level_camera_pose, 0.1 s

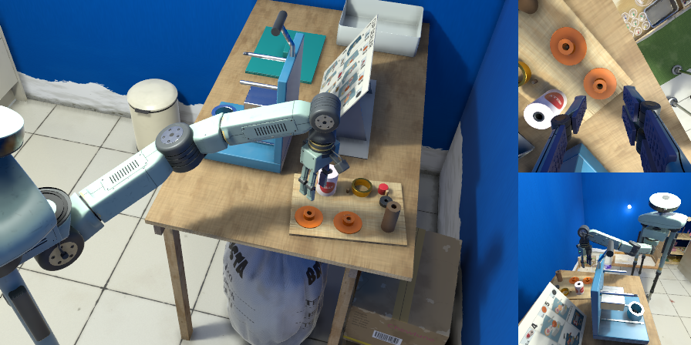R 166 1034 947, 0 100 0, -75 0 -66, 45. Base. Camera 1196, 2 72 69, 100 -2 0
R542758487500600500425500434045 B500500500

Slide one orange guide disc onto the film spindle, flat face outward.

B501487512
